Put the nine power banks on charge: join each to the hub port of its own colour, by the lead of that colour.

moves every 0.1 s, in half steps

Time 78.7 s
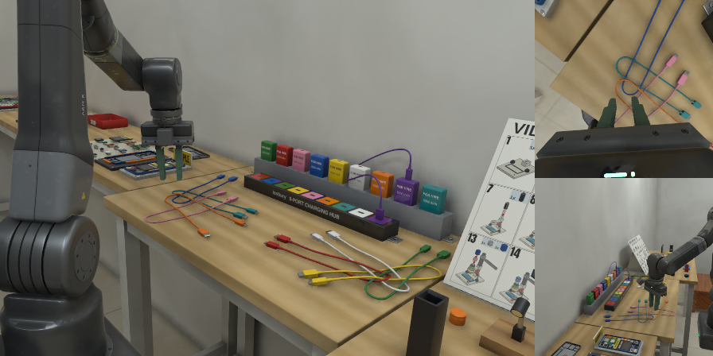C518 R450583506506600500600494505027e425477429

R562484461476456473500
R566494457469456472500
R566498454465458473500
R564502456459460477500
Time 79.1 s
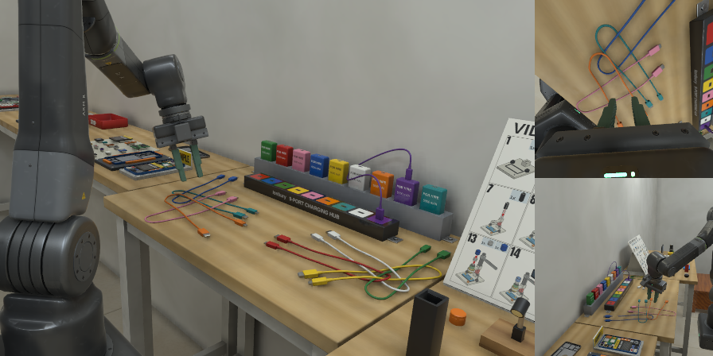C518 R464581497528595484590480539027e425478431

R564506456455462478500
R563512454452464481500
R557514457454470485500
R549518464457476488500
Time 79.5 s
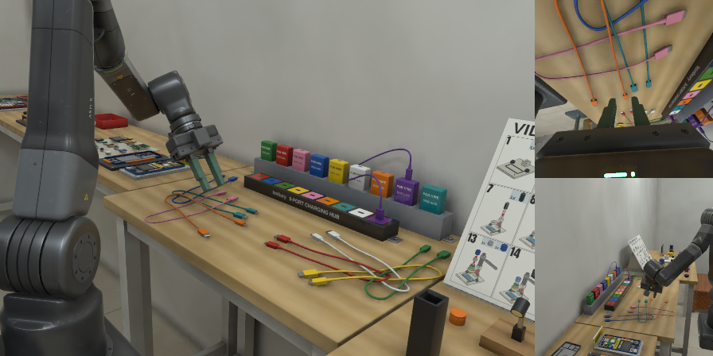C518 R477584488547581464573488567027e427480440

R538524470464484492500
R527528476476494497500
R515524484486500501500
R505514491494502500500
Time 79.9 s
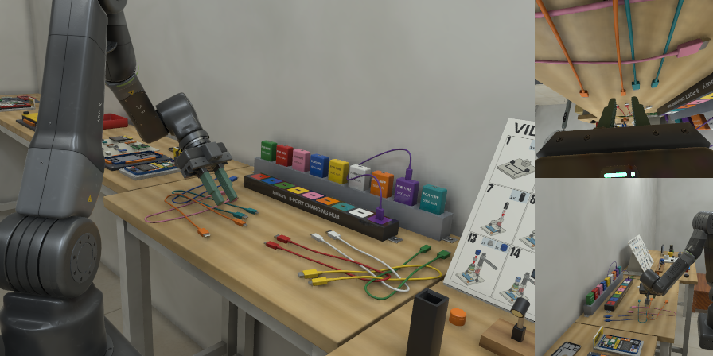C518 R484589483552571452568500573027e430484449

R501506496
R500504497
hold
R500502500
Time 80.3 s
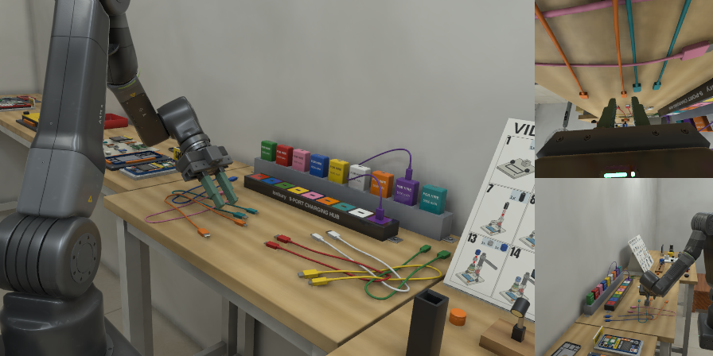C518 R484590482551571451569500573027e430485450

R500500500
hold
hold
R511504488
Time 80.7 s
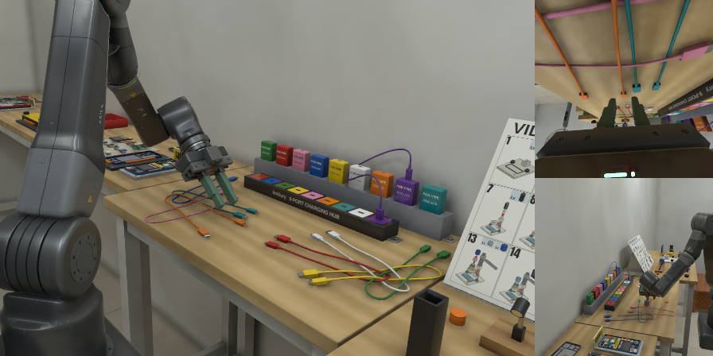C518 R484590482552571452569500573027e430485450

R520510478
R527514473
R527514473
R522514479
